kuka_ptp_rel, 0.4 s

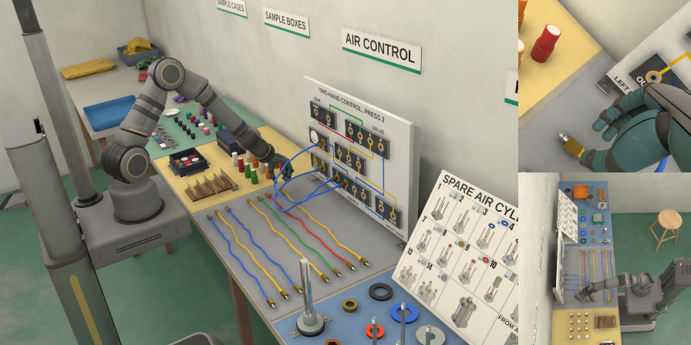R joints -23 38 -23 113 -71 -12 84, 531 41 57, -4 4 -100, 100 1 -4, 21, tips 12 22 105, 18 57 106, 3 56 105. Torso joints 581. Base. Camera -82 -1285 881, 33 81 -48, 89 -44 -12

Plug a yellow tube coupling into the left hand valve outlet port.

PTP_REL {A1 2.79, A2 3.88, A3 2.33, A4 -3.61, A5 -4.12, A6 -0.21, A7 4.08}
GRIP(21.2)
